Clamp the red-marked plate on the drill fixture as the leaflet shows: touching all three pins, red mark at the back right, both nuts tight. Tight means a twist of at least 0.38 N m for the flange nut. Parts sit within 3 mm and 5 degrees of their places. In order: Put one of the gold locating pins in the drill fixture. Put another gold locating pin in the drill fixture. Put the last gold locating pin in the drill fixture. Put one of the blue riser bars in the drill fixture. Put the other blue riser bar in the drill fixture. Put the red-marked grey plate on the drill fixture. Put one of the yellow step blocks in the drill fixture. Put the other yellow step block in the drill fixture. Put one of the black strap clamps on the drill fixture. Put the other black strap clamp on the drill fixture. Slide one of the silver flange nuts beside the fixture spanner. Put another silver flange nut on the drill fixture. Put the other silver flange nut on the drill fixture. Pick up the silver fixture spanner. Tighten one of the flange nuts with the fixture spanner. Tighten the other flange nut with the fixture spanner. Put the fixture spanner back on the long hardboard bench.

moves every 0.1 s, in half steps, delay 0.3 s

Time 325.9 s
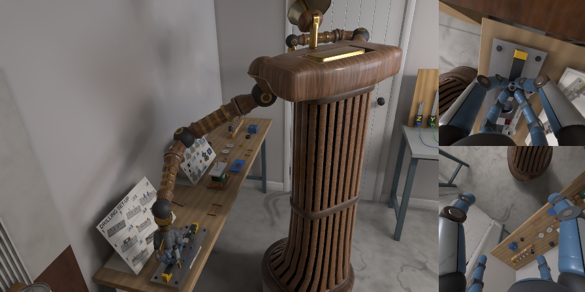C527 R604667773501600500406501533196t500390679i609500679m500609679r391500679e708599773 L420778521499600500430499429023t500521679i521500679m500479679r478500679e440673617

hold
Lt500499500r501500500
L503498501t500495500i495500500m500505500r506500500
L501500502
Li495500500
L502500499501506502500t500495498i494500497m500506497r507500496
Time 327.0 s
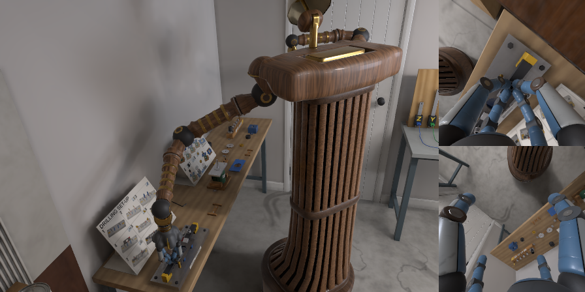C527 R604667773501600500406501533196t500390679i609500679m500609679r391500679e708599773 L419778521499600500443499418011t500515678i516500678m499484678r484500678e440671616

L504504498500594500500m502502499
L502502499500596500500t500499499m502502499e511524503
L504502498500596500500t500498499i499501500
L504500498500598500500m501502499r502498499
L504500498500598500500t500498499m501503499r503498499e514526506
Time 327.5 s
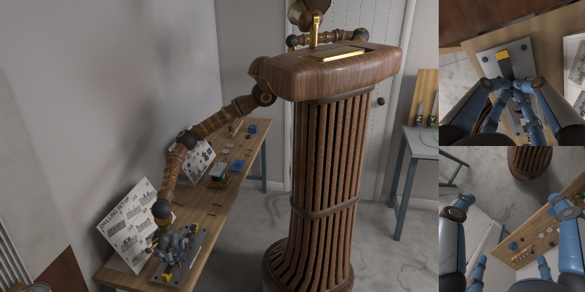C527 R604667773501600500406501533196t500390679i609500679m500609679r391500679e708599773 L420779521500600500400500502015t500518679i517499679m500483680r483501679e443679618

L504502498501598502500
L504502498501598502500t500497499i498502499r503497499
L504500498500598500500m500502499e516528501
L504500498500598500500r503497499
L504502498500598500500i497502498m499502498r504498498
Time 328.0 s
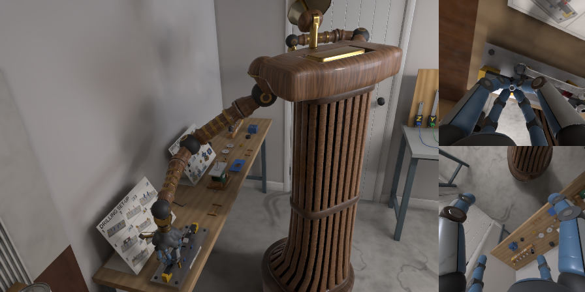C527 R604667773501600500406501533196t500390679i609500679m500609679r391500679e708599773 L420779521500600500443500582014t500517679i517499680m501484679r483501679e447687619

L504502498500598500500e521530498
L504500498500598500500t500497498m498503498
L504500498500598500500i496502498m498503499
L504500498502600499500t500497498r504499498e523530493
L504500498503602501500i495502498
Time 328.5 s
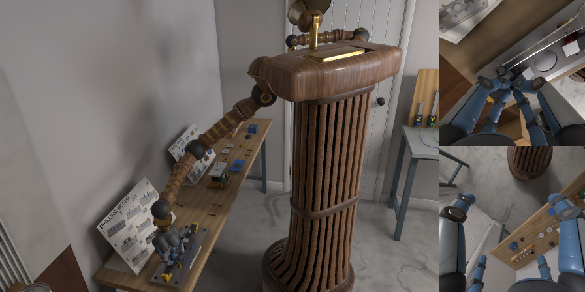C527 R604667773501600500406501533196t500390679i609500679m500609679r391500679e708599773 L420779521500600500534500594014t500517679i518500679m501484679r483500679e453695619

L504502498501602502500t500497499
L504500498500602500500m498503499e526530493
L504500498500602500500i494502498
L504502498501602502500i494502497
L504502498501602502500m499504498r505499497e528526490
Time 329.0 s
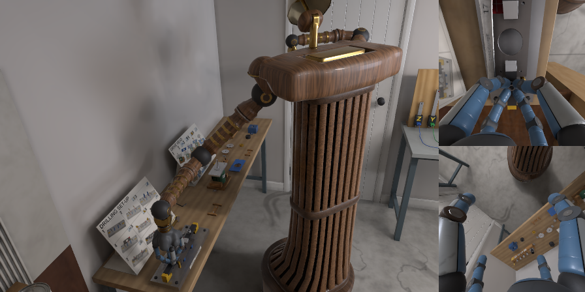C527 R604667773501600500406501533196t500390679i609500679m500609679r391500679e708599773 L420779521501600500597500524013t500516679i518500679m500483679r483499679e460704616

L504502498500602500500
L504502498500602500500
L504502498501602502500i494503497e529522487
L504500498501602502500r506499497
L502500499500604500500
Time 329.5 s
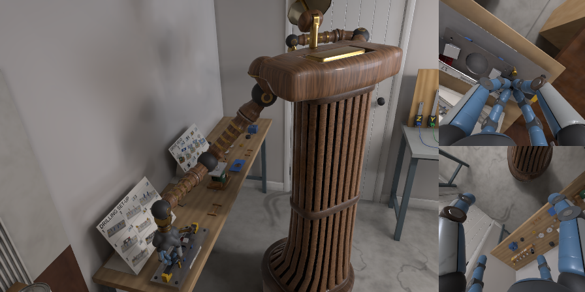C527 R604667773501600500406501533196t500390679i609500679m500609679r391500679e708599773 L420779521501600500573499431013t500516679i517499679m499483679r483500679e468711613

L502502499500580500500m503505498
L504502498501536502500t500498500i496500498m504505498r506499498
Lm505505498
hold
Lt500499499i496500499m506505498
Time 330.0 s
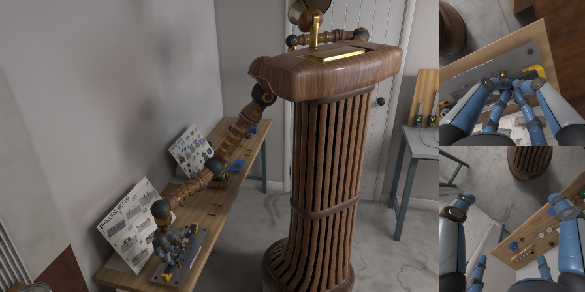C527 R604667773501600500406501533196t500390679i609500679m500609679r391500679e708599773 L420779521501600499496499400012t500515679i515501678m496483679r484500679e474715609

L504502500t500504499i502500499m507500498r500499498
L504500500t500505499i503499499m507499497r498499498
L504496498500494500500t500505499i504499499m506498497r497499498
L504494498500482500500i504499500m503497498e488494508
L502492499500456500500t500501500i504500501m498497501r497500500
L502494499500424500500m497497502r497501501
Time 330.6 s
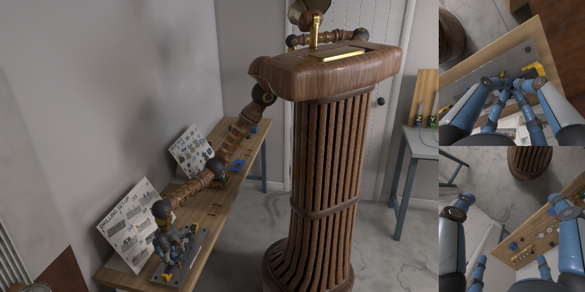C527 R604667773501600500406501533196t500390679i609500679m500609679r391500679e708599773 L420779521500600500496500400017t500519678i517501677m503483677r483500678e474716609

L502496499500406500500t500500501m496498503r498501502
L502498499500400500500e471478517
L502498499500398500500
L502498499500398500500
L502498499499400498500e470472516
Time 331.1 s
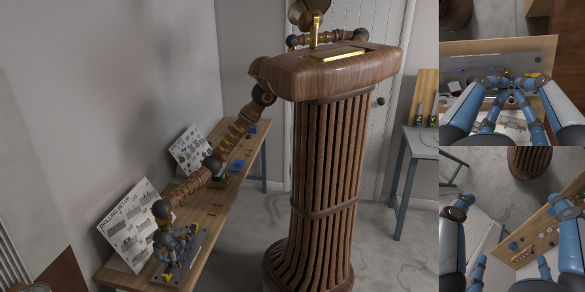C527 R604667773501600500406501533196t500390679i609500679m500609679r391500679e708599773 L420778521500600500556500417023t500521679i521500678m501479679r479500678e468711613

L502498499499400498500
L501498502500398500500
L502498499500398500500e470470511
L502496499502400499500
L502496499502400499500
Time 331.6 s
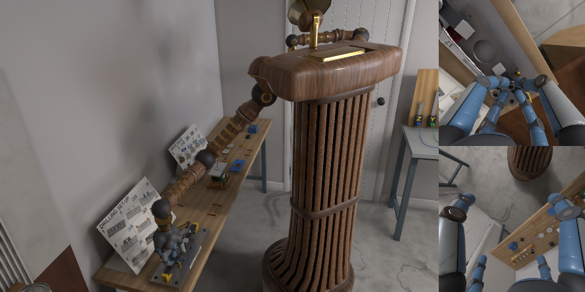C527 R604667773501600500406501533196t500390679i609500679m500609679r391500679e708599773 L420778521500600500600500501023t500521679i521500678m500479679r479500679e461704617

L502498499500398500500e473468509
L502498499500398500500
L503498501499422498500
L504498500499466498500
L502498499500494500500
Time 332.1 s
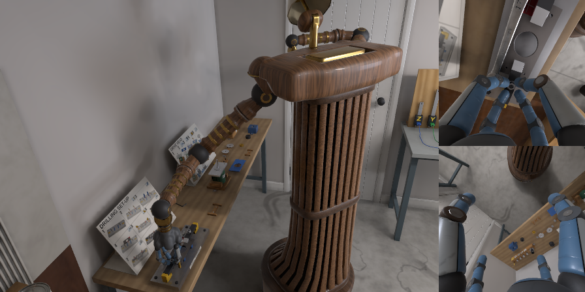C527 R604667773501600500406501533196t500390679i609500679m500609679r391500679e708599773 L420778521500600501554500584023t500521679i521500678m500479679r479500679e453695618

hold
L502498499500500500500
hold
hold
Lt500495500i496500501m500505500r505500500
L503500496
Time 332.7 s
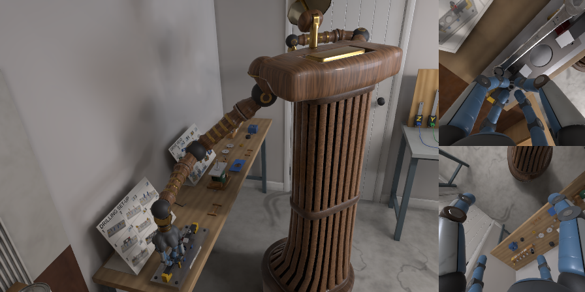C527 R604667773501600500406501533196t500390679i609500679m500609679r391500679e708599773 L420778521500600500531500595023t500521679i521500678m500479679r479500679e452694619

Li495500501
Lt500497499i496500498m500505498r504500498
Lt500499499i498500499m500501499r501500499
Lr500499500
L502502499500524500500t500499500i499499500r499500501e504504503
L502506499500566500500
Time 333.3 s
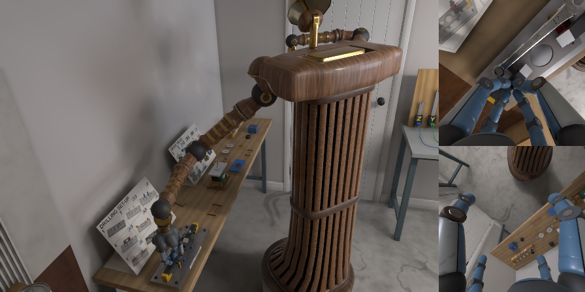C527 R604667773501600500406501533196t500390679i609500679m500609679r391500679e708599773 L420778521500600500531500595013t500517679i517500679m500484679r485500678e452694618

L504506498500592500500
L504506498501600502500i499501500e525532496
L504506498501600502500
L505504497500600500500t500498499i499503500
L504504498500602500500i498503499m501501500e529530494
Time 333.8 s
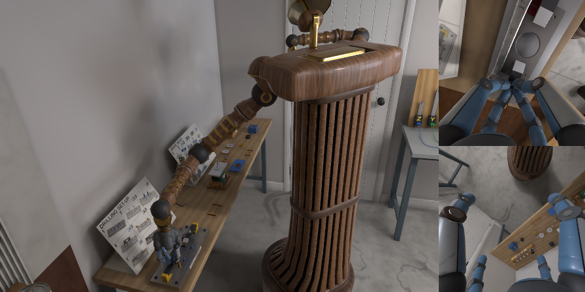C527 R604667773501600500406501533196t500390679i609500679m500609679r391500679e708599773 L419779521501600500574500567013t500517679i516497679m500484679r483501679e455698618

L504502498500602500500t500497498
L505500497500602500500m501502500
L506502499500602500500t500497498i497505499m501502500e528526490
L504502498501600502500i496505498r502498499
L504502498501600502500i496503498
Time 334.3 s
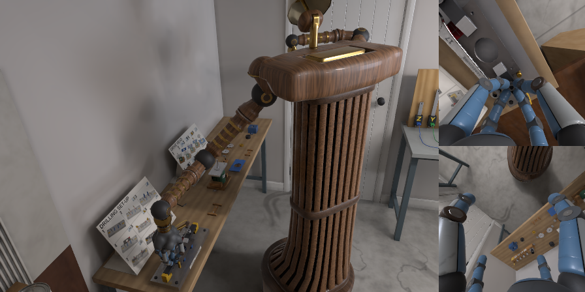C527 R604667773501600500406501533196t500390679i609500679m500609679r391500679e708599773 L420779521501600500594499466014t500516679i518498680m500483679r483501679e464708615

L504502498500602500500m503505498r501499499
L504500498500602500500m504506497e526522489
L506502499501598502500i495503498r502500499
L506502499501566502500i494503497m507507496
L506502499500526500500t500498500i494502498m510508496r502500500
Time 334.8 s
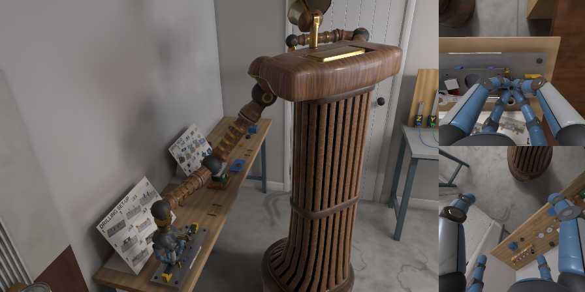C527 R604667773501600500406501533196t500390679i609500679m500609679r391500679e708599773 L419779521501600500525499403016t500516678i518500680m493481681r483500679e471714611

Lm512508496
Li494502498m514508496
Lt500499499i495502497m515508495r500499499
L506500499t500505499i501501497m517502495r493499499
L506496499t500510499i506501497m518497495r488500499
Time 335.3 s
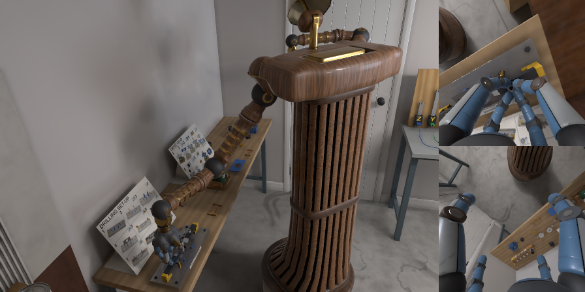C527 R604667773501600500406501533196t500390679i609500679m500609679r391500679e708599773 L419779521500600499496499400015t500516679i517501680m490481680r484500679e474716609

L505490497t500511499i508500498m512492498
L504486498t500506500i508499501m503492501r494500501
L502482499i505499502m495494503
L502476499t500499501m493497503r500500501
L502478499i501499501m494498502
L502484499
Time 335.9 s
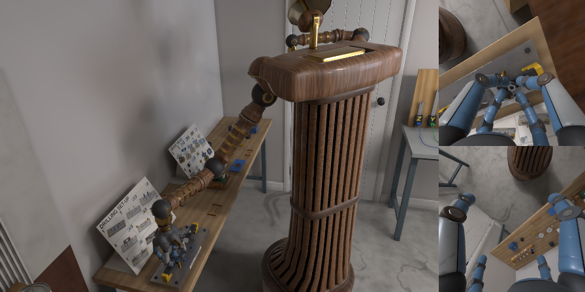C527 R604667773501600500406501533196t500390679i609500679m500609679r391500679e708599773 L420778521500600500496500400030t500527678i524501677m508477676r473500678e474716609

L504490498
hold
hold
L504496507500478500500t500498500i499500500m499501500r502500500
L506492512500454500500t500495500i496500500m499504500r505500500e489494522
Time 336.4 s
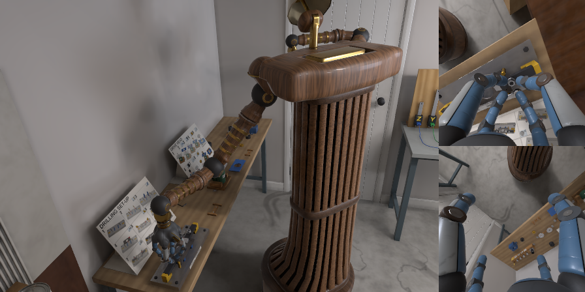C527 R604667773501600500406501533196t500390679i609500679m500609679r391500679e708599773 L420773521500600499496499400033t500526679i526500679m501474678r473500679e473715609

L508490516500440500500e485492528
L508488520500430500500t500499499i499500500m500501500r502500499e484492531
L510488520500426500500t500495497i494500497m500506497r507500496e484492531
L510490520502426499500t500499500i498500500m500502500r501500500e484490531
L510490520502426499500t500500501e483488529
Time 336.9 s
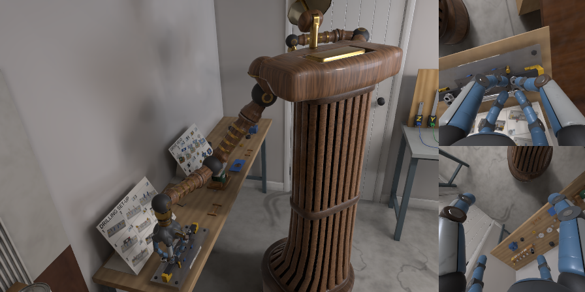C527 R604667773501600500406501533196t500390679i609500679m500609679r391500679e708599773 L421772523500600499525500403026t500522679i524500679m500476679r477500679e471714613

L507488519500426500500e483486532
L507490519500426500500e481484532
L510492520502426499500
L510492520501426497500
L510492520501426497500
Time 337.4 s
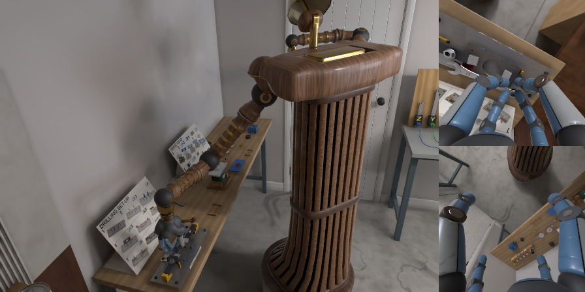C527 R604667773501600500406501533196t500390679i609500679m500609679r391500679e708599773 L422769529499600499583500445022t500521679i521500679m500479678r479500679e467711622

L508494520500426500500e479478533
L510498520500426500500e478476536
L509498522502426499500e479478533
L511498521502426499500e481478532
L511498521500426500500e481474532
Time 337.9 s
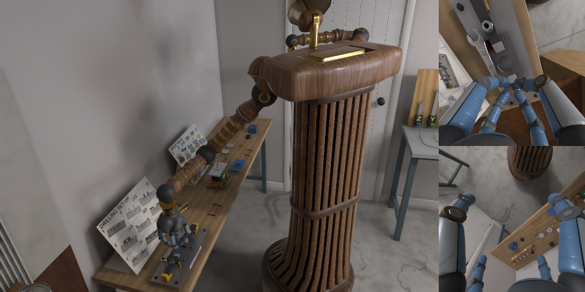C527 R604667773501600500406501533196t500390679i609500679m500609679r391500679e708599773 L425768536500600500598500522023t500521679i521500679m500479679r478500679e461705633

L510498520499426498500
L509498522501428497500
L509498522502426499500
L511498521500426500500e480466531
L510498520500426500500
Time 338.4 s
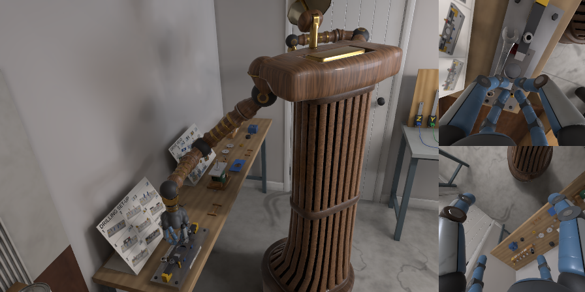C527 R604667773501600500406501533196t500390679i609500679m500609679r391500679e708599773 L427768541500600500564500577023t500521679i521500679m500479679r478500679e457700640

L511498521500426500500
L511498521500426500500
L510496520501426497500e482462525
L508496520502426499500e479458524
L508498520500426500500e484464526
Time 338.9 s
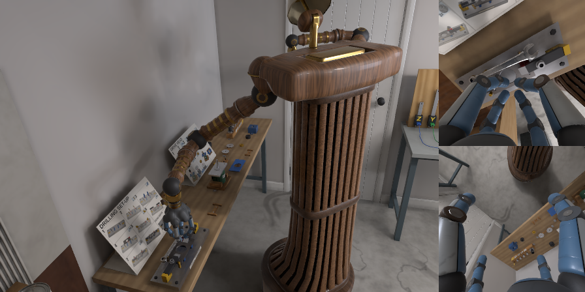C527 R604667773501600500406501533196t500390679i609500679m500609679r391500679e708599773 L429768547499600500497500600023t500521679i521500679m500479679r478500679e452692648

L511500521499426498500e486466525
L511500521500426500500e487464523
L511502521500426500500e489464522
L508502520500426500500e488464520
L508504520500426500500e489466517
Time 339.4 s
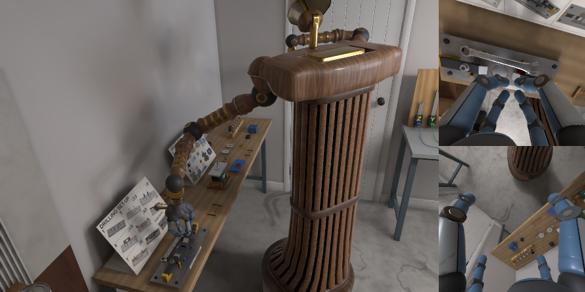C527 R604667773501600500406501533196t500390679i609500679m500609679r391500679e708599773 L431768554500600500431500573023t500521679i521500679m500479679r478500679e447681654

L510506520501426497500e489468514
L509508518501426497500e490466516
L509508518500426500500e491468514
L510506520500426500500e491466514
L510506520500426500500e490464512
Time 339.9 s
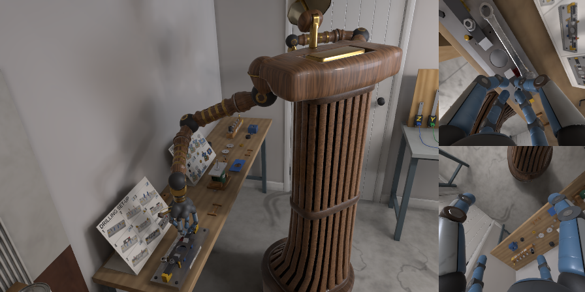C527 R604667773501600500406501533196t500390679i609500679m500609679r391500679e708599773 L433770560500600500400500502023t500521679i521500679m500479679r478500679e443670659

L510506520500428500500e492466511
L508506516500438500500e493472508
L506506512499450498500
L506502508499470498500
hold
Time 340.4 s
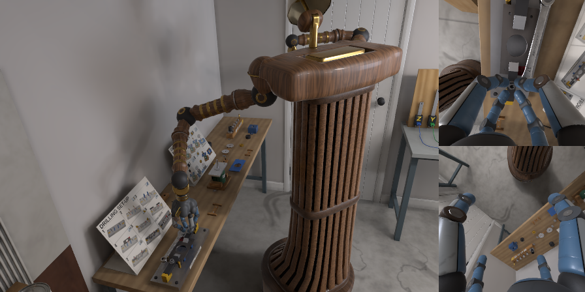C527 R604667773501600500406501533196t500390679i609500679m500609679r391500679e708599773 L435772566499600500423499436023t500521679i521500679m500479679r478500679e440661661

hold
hold
L502506499
L502514499501498502500
L502518499501488502500
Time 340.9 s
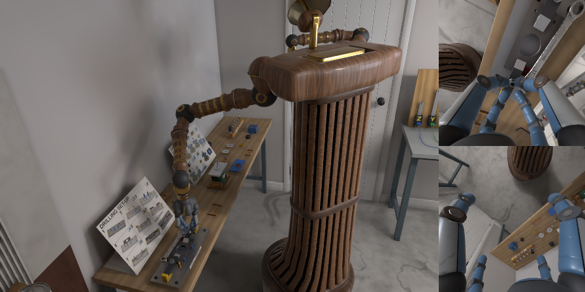C527 R604667773501600500406501533196t500390679i609500679m500609679r391500679e708599773 L436773567500600499436500423023t500521679i521500679m500479679r478500679e440659661

L502516499500480500500
L503508496500484500500
L503500496500492500500
hold
hold
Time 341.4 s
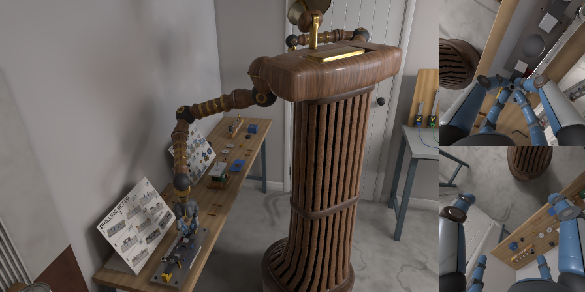C527 R604667773501600500406501533196t500390679i609500679m500609679r391500679e708599773 L436777567500600500444500417023t500521679i521500679m500479679r478500679e439660659

L503500501t500497500i498500500m500502500r503500500
L503502501t500495500i495500500m500504500r505500500
Lm500504500r505500500
L504500498500508500500t500498499i497500499m500503499r504500498
L504500498500542500500t500493495i490500494m500510494r511500493
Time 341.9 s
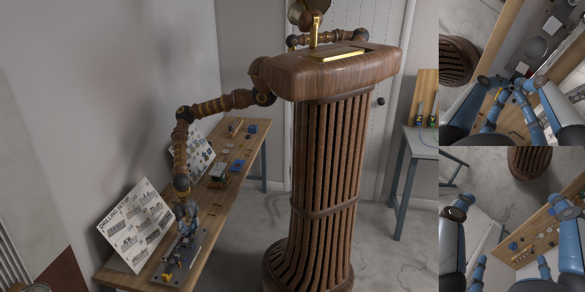C527 R604667773501600500406501533196t500390679i609500679m500609679r391500679e708599773 L436777567500600500446500416020t500520679i521500679m500480679r479500679e439660659

L504500500500580500500t500488492i484500489m500517489r518500488e518536518
L504498500500598500500i486500491m501516490
L504498500500600500500t500485491i484500489m501519488r521500487
L504498500500600500500t500483489i481500488m500521486r524500484
L504504500503602501500t500488493i487500492m500514491r516500490e531554513
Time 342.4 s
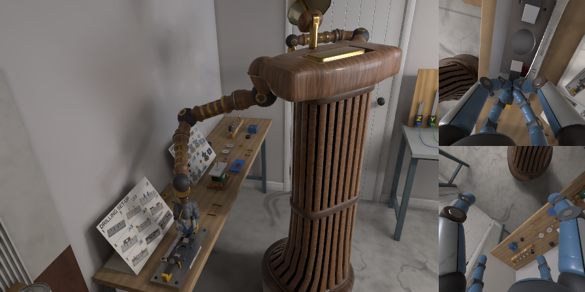C527 R604667773501600500406501533196t500390679i609500679m500609679r391500679e708599773 L436778567500600500411500454013t500517678i513500675m500485676r484500677e443668663

L504506498503602501500i485499491m500515491r516500490
L504506498500602500500t500491494i484499490m500516490r517500489
L504506500500604500500t500490494i483499489m500517489r518500488e541562510
L504506500500606500500t500489493i482499488m500518488r519499487
L504506500502606499500i481499487m500519487r520500486
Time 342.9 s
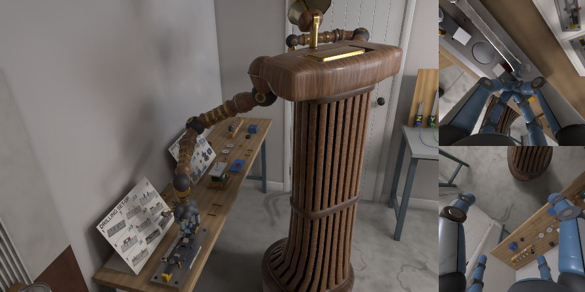C527 R604667773501600500406500533196t500390679i609500679m500609679r391500679e708599773 L436777567500600500412500548003t500511675i511501674m500489674r488501675e452683666

L504506500502606499500e550564497
L504506500500608500500
L506506499500610500500e558566490
L506506499502610499500t500489493
L506506499501612497500
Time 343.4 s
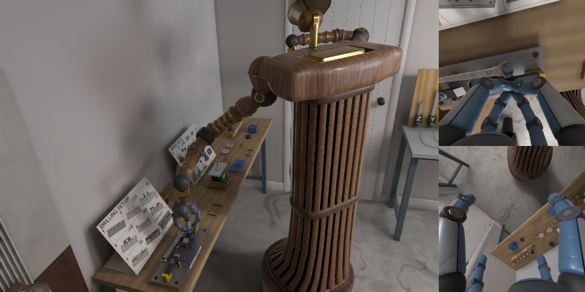C527 R604667773501600500406501533196t500390679i609500679m500609679r391500679e708599773 L435777567500600500496500600003t500511675i512501674m500489675r488500675e465701666

L507506501499614498500e568566471
L508506498500614500500
L508506498502616499500t500489493
L508504498501616497500e570556453
L508504498500616500500e566548450
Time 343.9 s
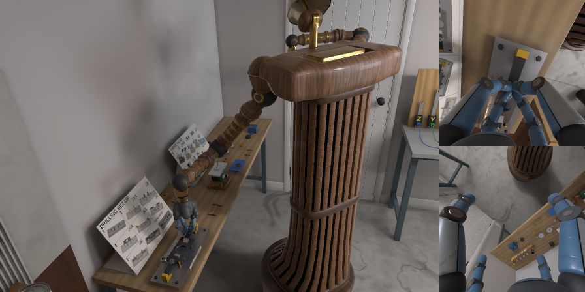C527 R604667773501600500406501533196t500390679i609500679m500609679r391500679e708599773 L435777567500600499587501550003t500511674i512500674m500488675r488500675e483719659

L507504496500616500500e566544445
L507504496499616498500e561538444
L507504496500614500500e556530446
L507504496502612499500e549524450
L507504496500608500500e541518456
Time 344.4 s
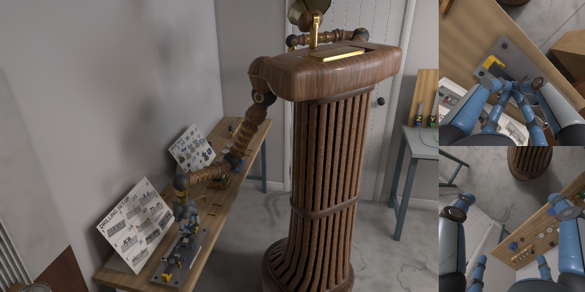C527 R604667773501600500406501533196t500390679i609500679m500609679r391500679e708599773 L435777567500600499582500443003t500511675i511500674m500488675r488500675e500732644

L507504496500604500500e534514466
L506504495500600500500e527510470
L506504495500600500500e523508475
L504504495500598500500e518506479
L504506495500566500500
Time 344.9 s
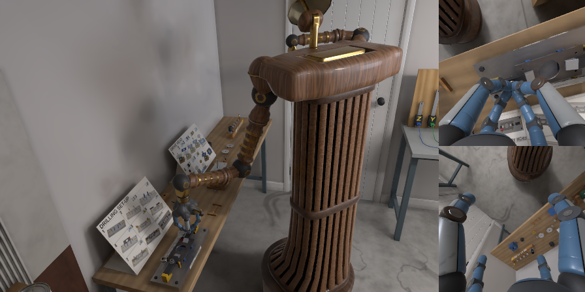C527 R604667773500600500406500533196t500390679i609500679m500609679r391500679e708599773 L436777568500600500503500400003t500511675i511500674m500488675r488500675e509736635

hold
hold
L504504495499500498500
L504502495499498498500t500492495i486500491m500514491r516500490
L504502495500488500500t500501500i497500498m500503498r504500498
